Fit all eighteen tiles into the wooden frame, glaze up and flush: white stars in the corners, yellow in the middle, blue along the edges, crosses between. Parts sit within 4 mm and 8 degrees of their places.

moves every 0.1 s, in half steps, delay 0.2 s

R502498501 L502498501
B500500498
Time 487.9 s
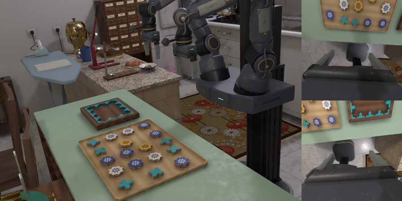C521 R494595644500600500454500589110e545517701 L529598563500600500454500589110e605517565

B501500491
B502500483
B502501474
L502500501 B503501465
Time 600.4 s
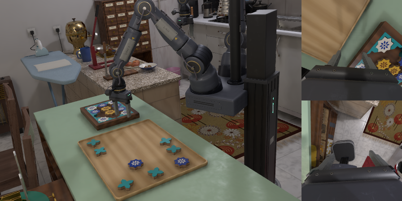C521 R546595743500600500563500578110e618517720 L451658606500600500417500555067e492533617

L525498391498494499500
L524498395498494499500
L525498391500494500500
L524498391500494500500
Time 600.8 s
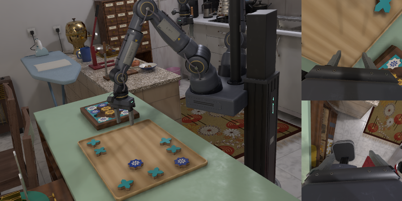C521 R546595743500600500563500578110e618517720 L456657583500600500414500551067e493533604

L524498389500492500500
L524500395500494500500
L525500391499494502500
L525498393499494502500
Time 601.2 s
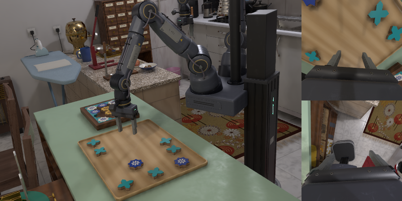C521 R546595743500600500563500578110e618517720 L461657559500600500412500547067e493535592

L525498393498494499500
L526498396498494499500
L523500403500494500500
L519502417499494502500
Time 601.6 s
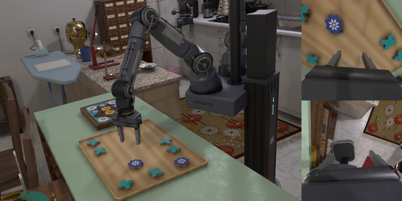C521 R546595743500600500563500578110e618517720 L466658535500600500410500543067e492541580

L517506431
L513510453
L507512473
L503508486
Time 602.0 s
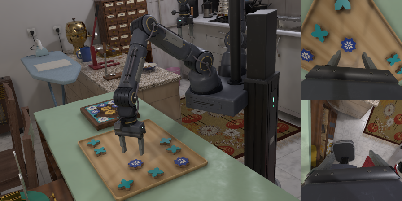C521 R546595743500600500563500578110e618517720 L470658516500600500408500540067e492548571

hold
L502498501500498500500
hold
hold
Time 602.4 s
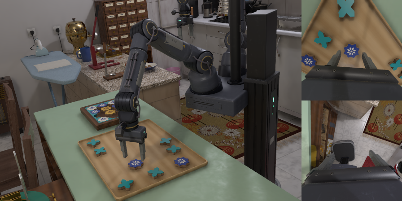C521 R546595743500600500563500578110e618517720 L471661512500600500408500540067e492551568

hold
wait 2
L504512502
L506526502
L506530502
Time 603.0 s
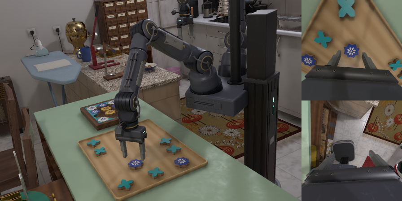C521 R546595743500600500563500578110e618517720 L471661512500600500408500539067e491551568

L504522502
L502514501
L502506501
L502502501
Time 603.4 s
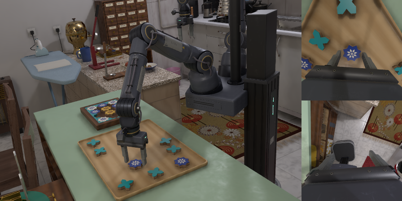C521 R546595743500600500563500578110e618517720 L471667513500600500408500539067e490554567

hold
hold
L502496501500500500496
hold
hold
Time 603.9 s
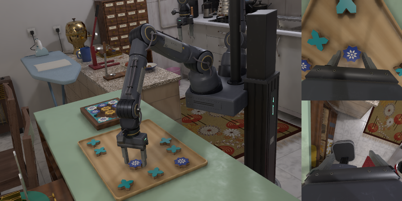C521 R546595743500600500563500578110e618517720 L471668513500600500408500539067e490555566

hold
hold
L502498501500500500496
hold
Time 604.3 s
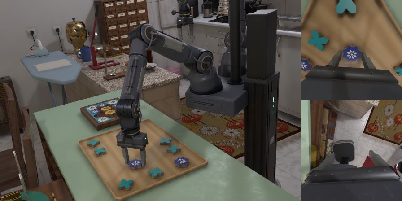C521 R546595743500600500563500578110e618517720 L471668513500600500408500539063e490555566

L502498501500500500496
hold
L503498499499500502496
hold
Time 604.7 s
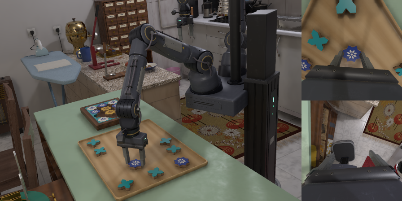C521 R546595743500600500563500578110e618517720 L471668513500600500408500539056e490555566

hold
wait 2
L502482501
L501464503
L497450514500502500500
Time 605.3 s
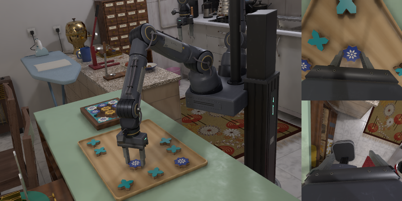C521 R546595743500600500563500578110e618517720 L471668512500600500408500539056e490555566

L490446530
L476460559501504498500
L462480582500506500500
L456494596500508500500
